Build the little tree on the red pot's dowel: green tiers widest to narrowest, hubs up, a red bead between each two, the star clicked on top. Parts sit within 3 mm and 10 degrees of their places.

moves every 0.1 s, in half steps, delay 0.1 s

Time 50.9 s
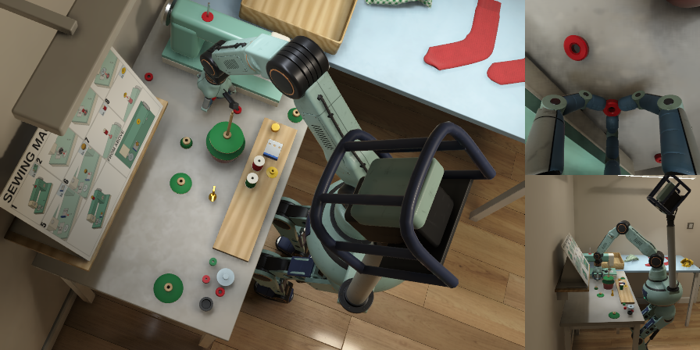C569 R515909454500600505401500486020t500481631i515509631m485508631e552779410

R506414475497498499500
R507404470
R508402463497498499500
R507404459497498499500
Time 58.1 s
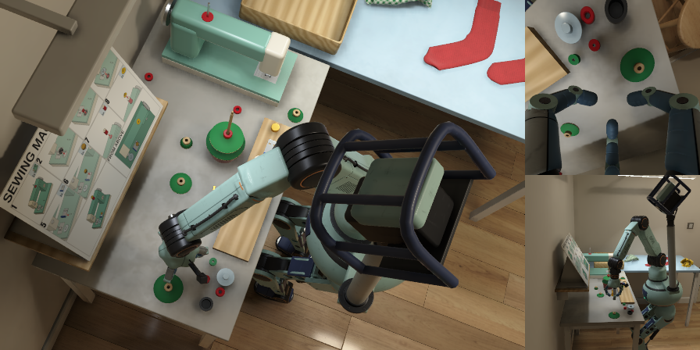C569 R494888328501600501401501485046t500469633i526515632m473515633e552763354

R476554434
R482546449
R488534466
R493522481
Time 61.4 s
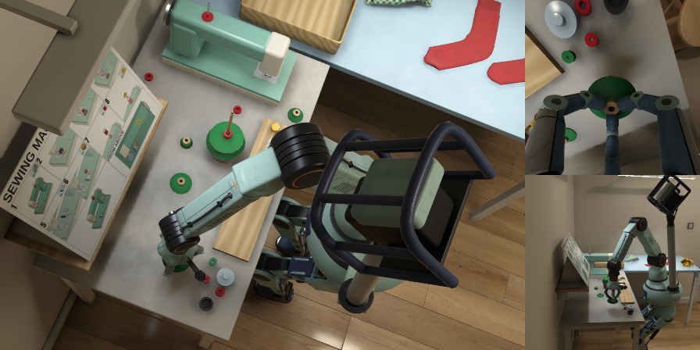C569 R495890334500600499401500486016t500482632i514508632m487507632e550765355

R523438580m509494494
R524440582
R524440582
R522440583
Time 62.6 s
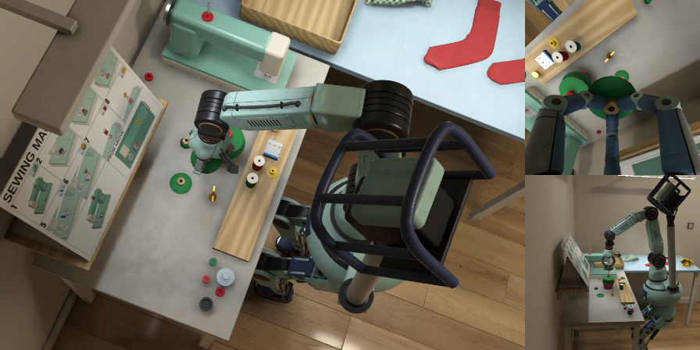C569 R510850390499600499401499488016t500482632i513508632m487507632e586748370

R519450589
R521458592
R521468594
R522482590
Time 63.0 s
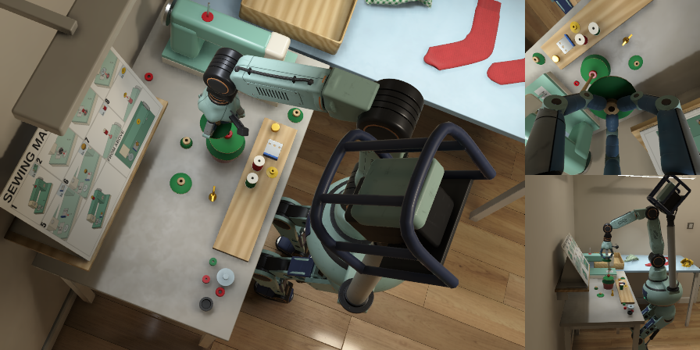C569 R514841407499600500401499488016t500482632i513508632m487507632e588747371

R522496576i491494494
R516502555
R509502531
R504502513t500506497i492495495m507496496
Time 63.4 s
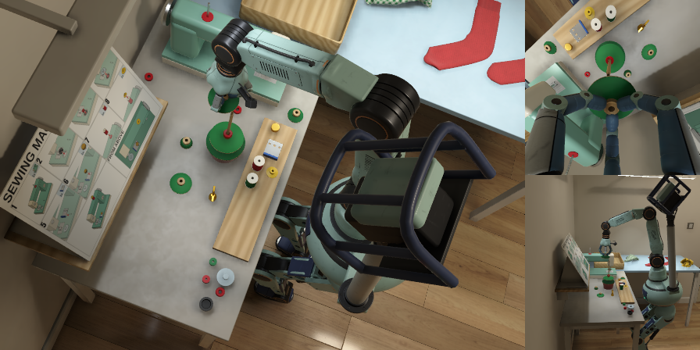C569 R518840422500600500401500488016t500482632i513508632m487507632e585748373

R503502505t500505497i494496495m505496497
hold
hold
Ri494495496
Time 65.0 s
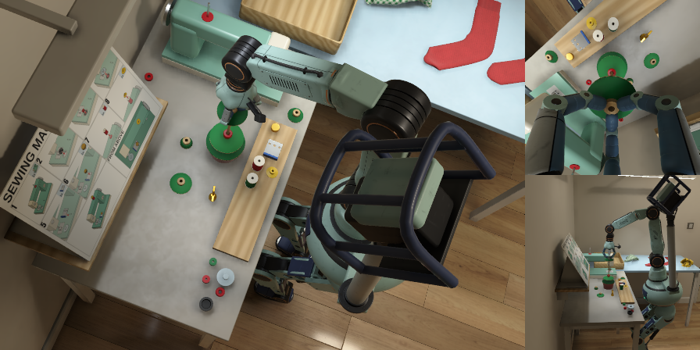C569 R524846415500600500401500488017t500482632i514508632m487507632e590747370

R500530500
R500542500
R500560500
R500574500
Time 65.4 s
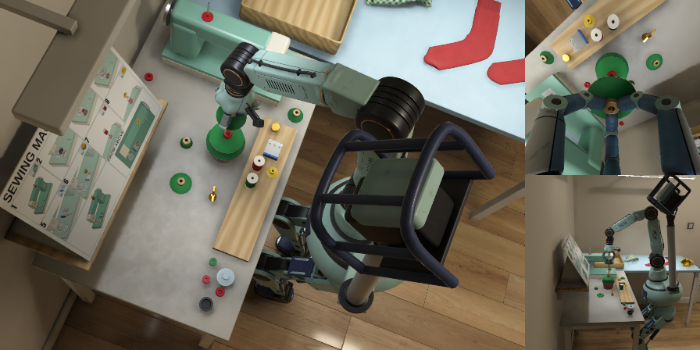C569 R524854415500600500401500488017t500482632i514508632m487507632e588747371

R498566501i493495495m506497496
R500554500t500506496m507496495
R500536500t500506497m506497497
R500522500t500505497i494496495m505497497
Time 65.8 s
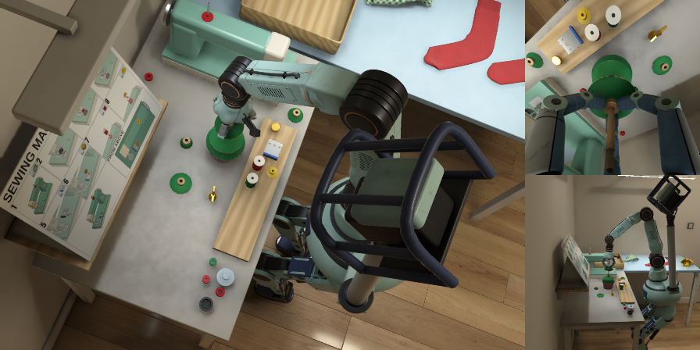C569 R524868415500600500401500488016t500482632i514508632m487507632e580750376

R500510500
hold
hold
Rt500504498i495497497m504497498
R500498500t500501499i498499499m501499499
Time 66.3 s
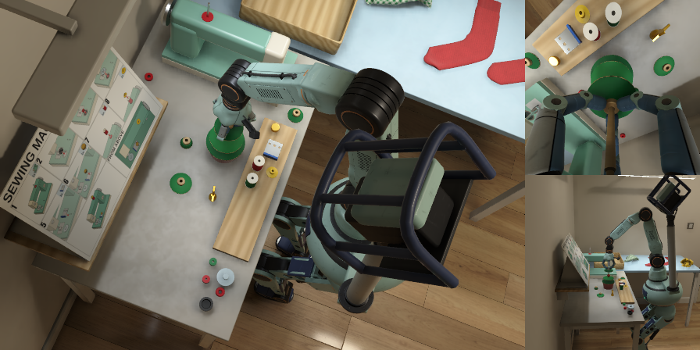C569 R524869415500600500401500488017t500482632i514508631m487507632e579750377

Rt500499500i501500500m499501500
R500496500t500497500i503502500m497502500
R500490500t500495500i505502500m496503500
R500478500t500485502i516509503m484510502
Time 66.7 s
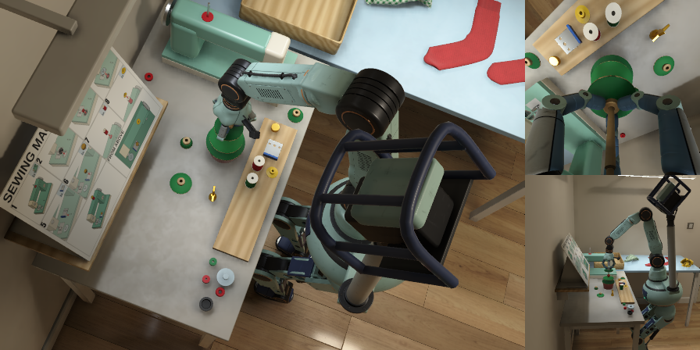C569 R524868415500600500401500488021t500480632i515509632m485508632e580750376

R500456500t500483509i523513514m477514513
R500434500t500470514i528517515m471517514
R500420500i520512510
R501418493m489506503
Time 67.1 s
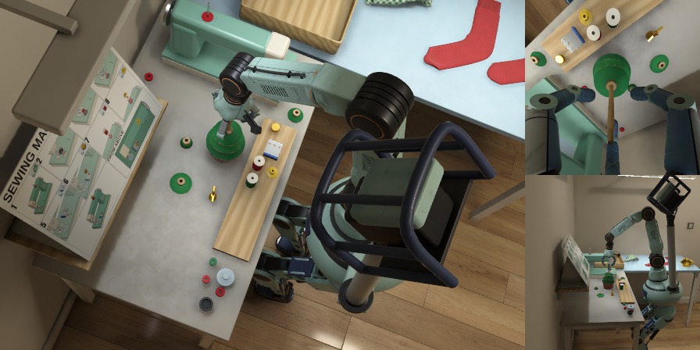C569 R524859415500600500401500488067t500460641i537521644m463521644e585748374

R499434471
R499458447499496498500
R501484424499486498500
R503504405498480501500
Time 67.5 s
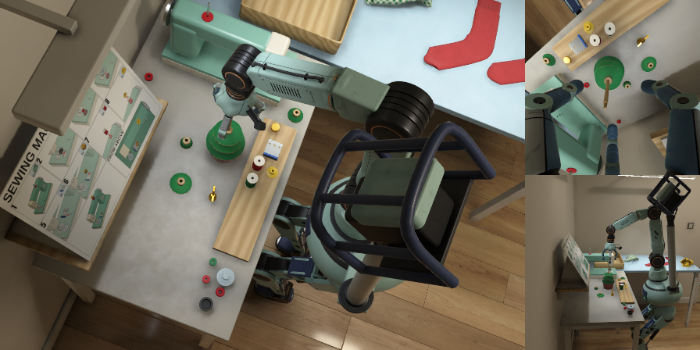C569 R524845406500600501401500486094t500445647i547527647m452527647e595746367

R505522402498476501500
R508534403497472499500
R512544405497470499500
R512550410498470501500
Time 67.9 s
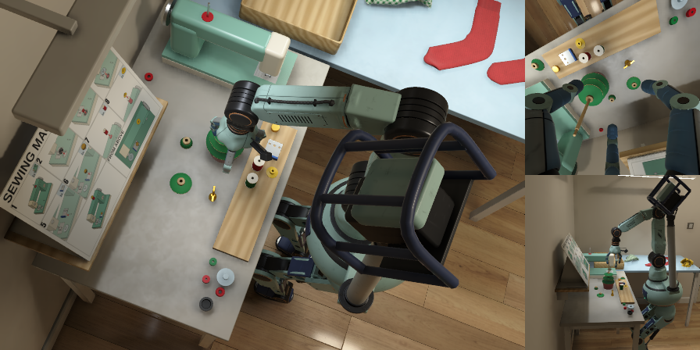C569 R525849388500600501405500469094t500445647i547527647m452527647e599745366

R512554412498468501500
R512556414497468499500
R509560413497466499500
R507558414498466501500
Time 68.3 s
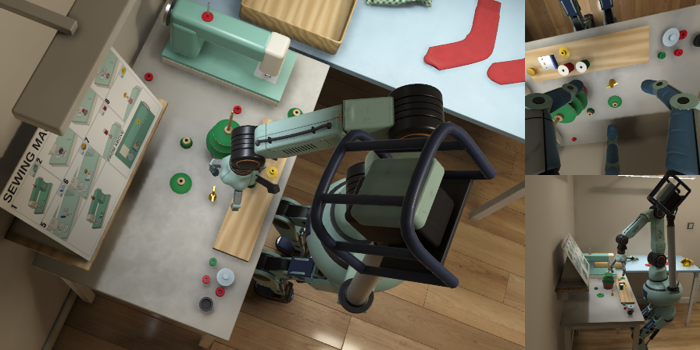C569 R528860368500600501415501448094t500445647i547527647m452527647e598746368

R508560412498468501500
R509558413497468499500
R506560412497468499500
R506560412498470501500
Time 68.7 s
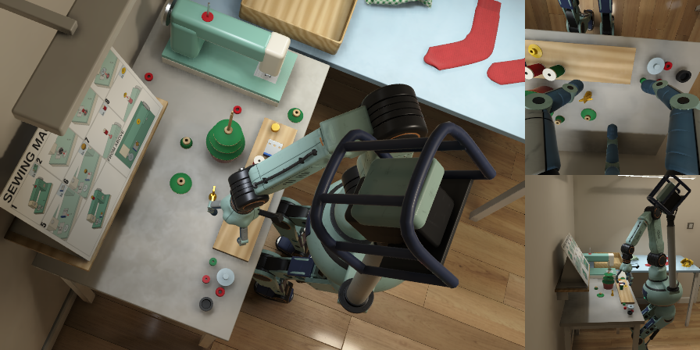C569 R530874348500600501432501427094t500445647i547527647m452527647e584748366

R506562412496472502500
R507562414496476500500
R506562417497482499500
R505560420498488501500
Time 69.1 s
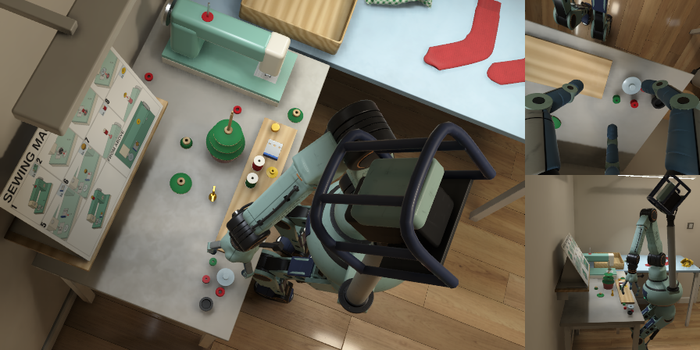C569 R531887329500600501447501415094t500445647i547527647m452527647e569753356

R506556430498494501500
R505546446
R502534468
R501522484
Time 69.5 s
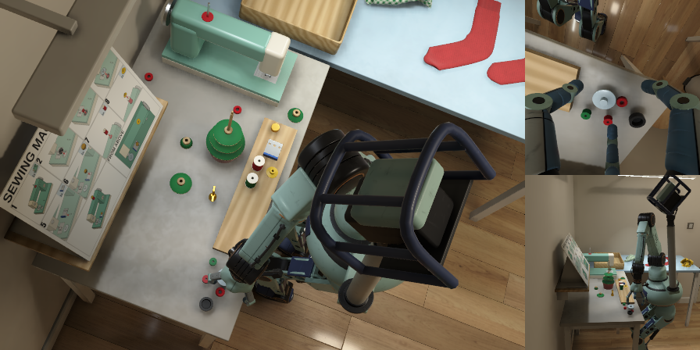C569 R532897317500600501451501413094t500445647i547527647m452527647e562758347

R502512495
hold
hold
hold
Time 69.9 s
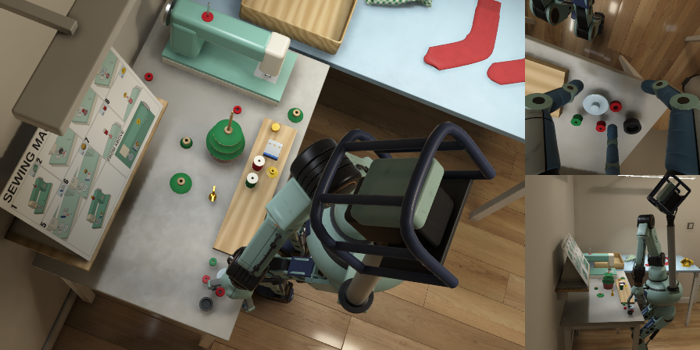C569 R533900315500600500451500413094t500445647i547527647m452527647e559760345

hold
R496510497
R494520496
R495530498
R497532499
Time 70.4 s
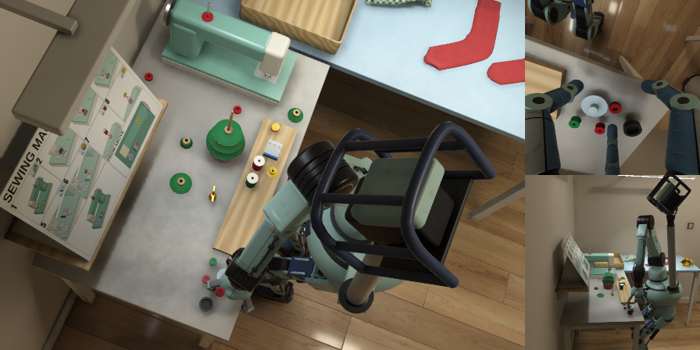C569 R532902314500600500451500413094t500445647i547527647m452527647e558761344

R502526499
R506516499
R513508498
R517502498
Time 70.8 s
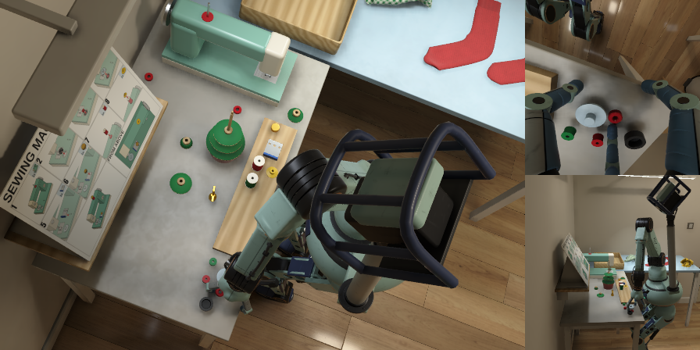C569 R532908314500600500451500413094t500445647i547527647m452527647e554765341

R519500497
R517500494
R518500491
R518500491
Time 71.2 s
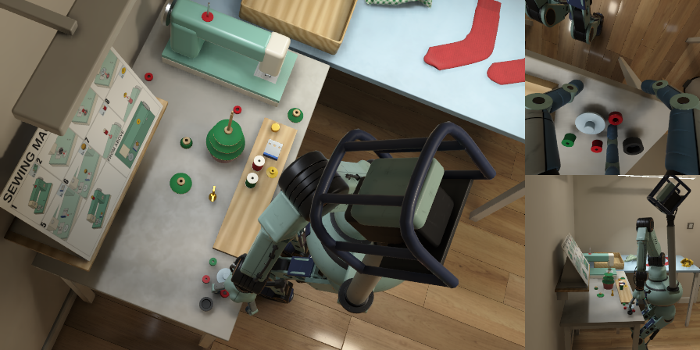C569 R536908313500600500451500413094t500445647i547527647m452527647e555764340

R514500493
R510500493
hold
R502502499
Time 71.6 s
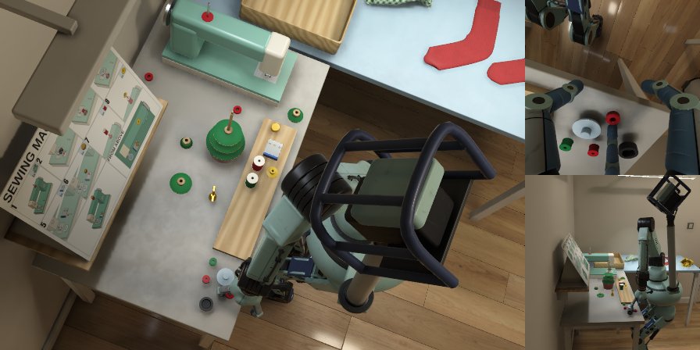C569 R539908311500600500451500413094t500445647i547527647m452527647e556764338

hold
hold
hold
R497498499t500512499i490494498m510494499
R494498501499502498500t500512498
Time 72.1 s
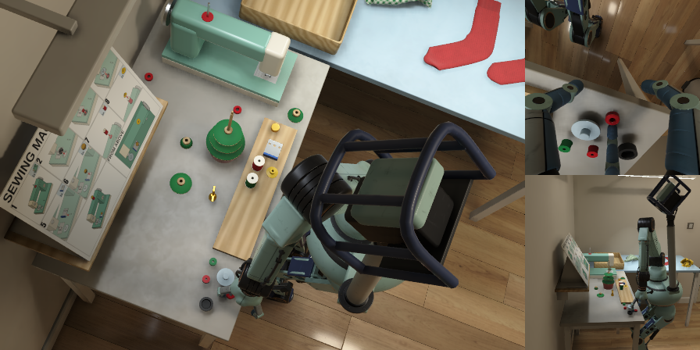C569 R539908311500600500451500413094t500445647i547527647m452527647e556764338

R489500501500506500500t500512496i489494496m511494497
R485500501500508500500t500510493i488493488m510494491
R483498502500508500500t500511489i490494488m511494487
R483498502500508500500t500509493i498499499m502499499
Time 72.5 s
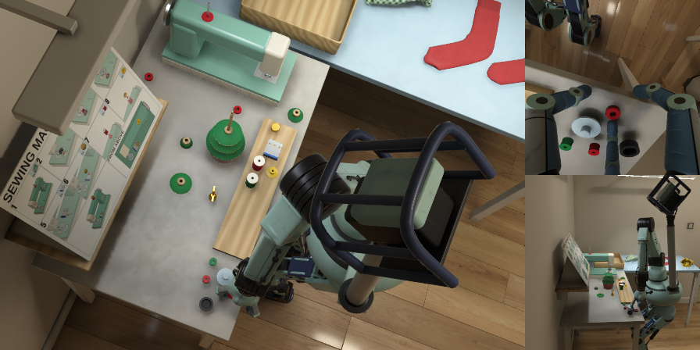C569 R537908312500600500448500415064t500460643i534520641m465520643e555764339

R482498500500508500500t500504499i496498501m505498500
R482498500500508500500t500498500i498499497m502499496
R485498501500506500500t500498499i497499495m502499495
R487500500500506500500t500501496i500500496m500500495
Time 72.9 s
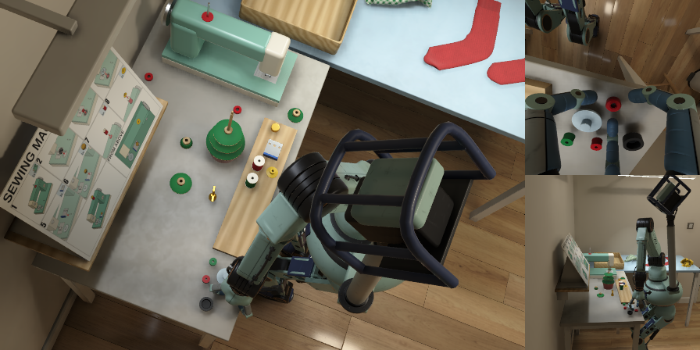C569 R533908312500600500442500418049t500467637i527516637m472516638e554765340

R489500501t500503498i498499498m502499498
R492500502500504500500t500506497i494496497m507496497
R496498500t500500499i500499500m500500499
R497500499t500499499i502501501m498501500
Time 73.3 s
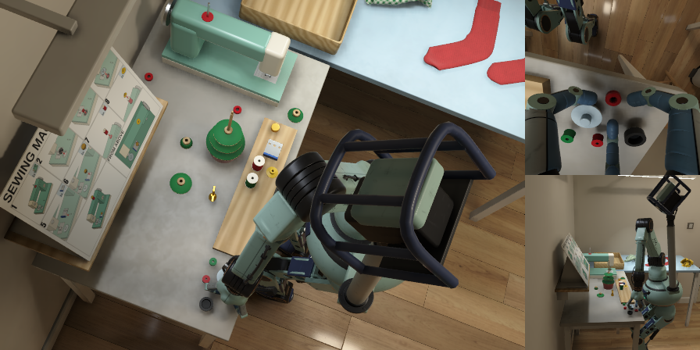C569 R531908312500600500440500420044t500469633i525515632m475515633e553765340

R497500499
hold
Ri501501500
hold
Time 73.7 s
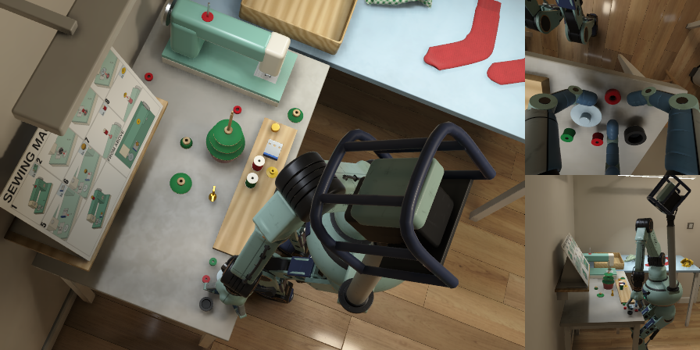C569 R531908312500600500439500421047t500469632i527516633m473516632e553765340

hold
R502508499t500504500i496497500m504498500
R505514497
R505518496i496497500m504497500
R503520496t500506500i496498500m504497500
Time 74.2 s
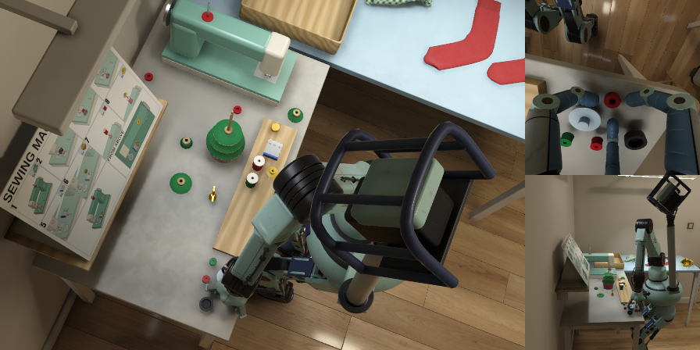C569 R531910311500600500439500421039t500472632i523513633m476514632e552767338

R502516499i495498500m504497500
R500508500m504498500
R500504500t500503500i496498500m504498500
Ri496497500m504498500
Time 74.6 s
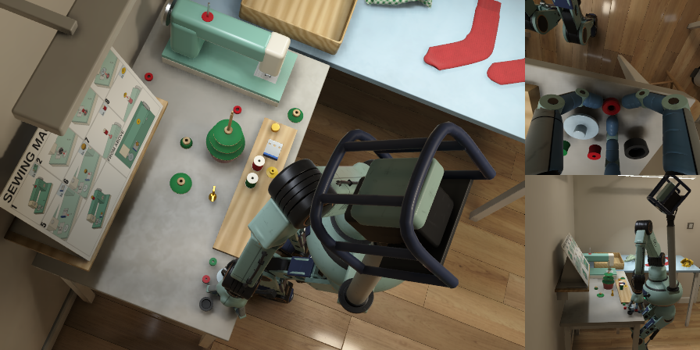C569 R531912311500600500439500421030t500477632i519511632m480511632e550768337

Rt500503500i496497500m504498500
Rt500503500i496498500m504498500
Rt500503500i496498500m504498500
Rt500500499i498499499m502499499
Rt500503498i494497496m506497496
